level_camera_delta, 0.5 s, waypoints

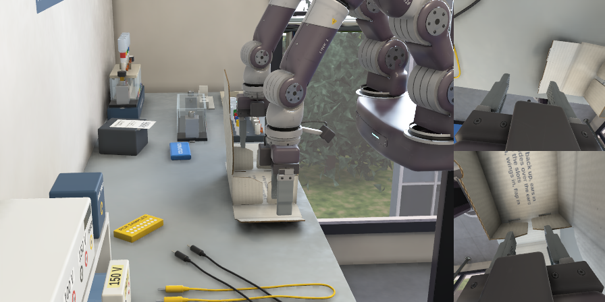R 73 494 1560, 1 100 0, -100 1 -6, 54. L 106 488 1158, 0 100 1, -6 -1 100, 70. Base. Camera 575, 0 32 95, 100 0 0

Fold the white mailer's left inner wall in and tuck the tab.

R499507499500500499501 L495503474499500500500 B500500500
